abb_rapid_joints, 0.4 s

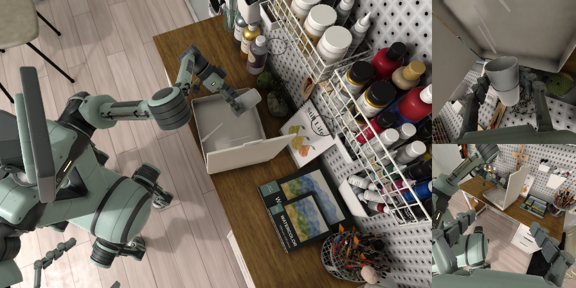R joints 80 48 -16 117 -59 90 13, 384 -107 413, 18 84 -50, 95 -28 -12, 116. L joints 124 4 110 123 114 89 -90, 467 507 112, 79 -7 -60, -36 75 -55, 63. Torso joints 252. Camera 602 13 1083, -14 31 -94, 91 42 0
T_ROB_R: MoveAbsJ [79.7,48.2,-15.6,117.3,-59.4,90.5,12.6], vmax, fine, tool0;
T_ROB_R: g_MoveTo 116.0;
T_ROB_L: MoveAbsJ [123.6,3.8,110.0,123.0,113.6,88.7,-90.0], vmax, fine, tool0;
T_ROB_L: g_MoveTo 62.8;
Set_torso [251.7];

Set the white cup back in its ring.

T_ROB_L: MoveAbsJ [129.5,2.6,107.8,125.2,109.8,88.5,-72.5], vmax, fine, tool0;
T_ROB_L: g_MoveTo 57.1;
